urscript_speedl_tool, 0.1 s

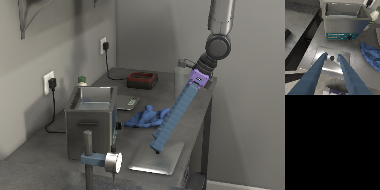R 69 724 1476, -46 89 6, 14 0 99, 62. Camera 794, 0 35 94, 100 -1 0

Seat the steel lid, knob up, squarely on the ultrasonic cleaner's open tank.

speedl(in_tool([-0.023, 0.002, 0.072, 0.00, 0.00, 0.00]), a=5)
rq_move(172)
